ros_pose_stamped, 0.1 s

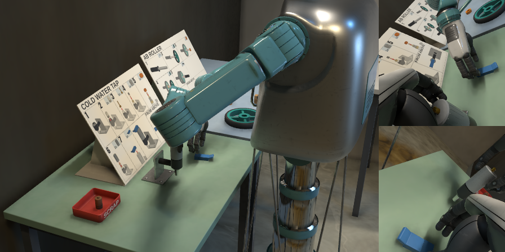R 368 -25 50, 0 0 -100, -5 100 0, 37, tips 15 21 125, 21 73 126, 4 72 125. L 368 134 139, -1 0 -100, -68 73 1, 51, tips 15 -14 124, 21 -80 126, 4 -80 126. Base. Camera -300 1354 886, 41 -80 -44, -89 -45 -1
right_pose: {position: {x: 0.3682, y: -0.0248, z: 0.0502}, orientation: {x: 0.026, y: -1.000, z: 0.000, w: 0.001}}
right_gripper: {position: 0.0371}
right_thumb: {thumb_x: 0.0152, thumb_y: 0.0207, thumb_z: 0.1245}
right_index: {index_x: 0.0210, index_y: 0.0730, index_z: 0.1255}
right_middle: {middle_x: 0.0042, middle_y: 0.0725, middle_z: 0.1253}
left_pose: {position: {x: 0.3685, y: 0.1341, z: 0.1390}, orientation: {x: 0.368, y: -0.930, z: -0.002, w: 0.006}}
left_gripper: {position: 0.0511}
left_thumb: {thumb_x: 0.0148, thumb_y: -0.0137, thumb_z: 0.1243}
left_index: {index_x: 0.0212, index_y: -0.0799, index_z: 0.1256}
left_middle: {middle_x: 0.0038, middle_y: -0.0797, middle_z: 0.1256}
base: {forward: 0.0000, left: 0.0000, turn_left: 0.000}

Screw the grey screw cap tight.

right_pose: {position: {x: 0.3684, y: -0.0251, z: 0.0505}, orientation: {x: 0.026, y: -1.000, z: 0.000, w: 0.001}}
right_thumb: {thumb_x: 0.0145, thumb_y: 0.0205, thumb_z: 0.1245}
right_index: {index_x: 0.0209, index_y: 0.0731, index_z: 0.1255}
right_middle: {middle_x: 0.0042, middle_y: 0.0724, middle_z: 0.1253}
left_pose: {position: {x: 0.3710, y: 0.1344, z: 0.1399}, orientation: {x: 0.571, y: -0.821, z: -0.001, w: 0.002}}
left_gripper: {position: 0.0514}
left_thumb: {thumb_x: 0.0148, thumb_y: -0.0138, thumb_z: 0.1243}
left_index: {index_x: 0.0212, index_y: -0.0798, index_z: 0.1257}
left_middle: {middle_x: 0.0038, middle_y: -0.0796, middle_z: 0.1256}
base: {forward: 0.0001, left: 0.0001, turn_left: 0.000}
